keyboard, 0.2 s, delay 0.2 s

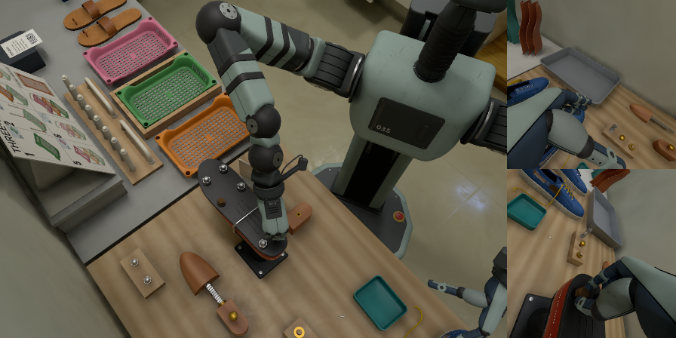R 53 906 331, -2 100 0, 19 0 -98, 4, tips 14 27 104, 13 52 105, 5 37 54, -9 35 49. L 314 738 122, -78 61 11, -13 -33 93, 81, tips 13 10 103, 18 -89 104, 3 -89 105, -11 -90 102. Base. Camera 1093, 0 88 48, 100 0 0

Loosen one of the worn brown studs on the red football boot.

R> d1 q24 x4 ring 0 1 -1
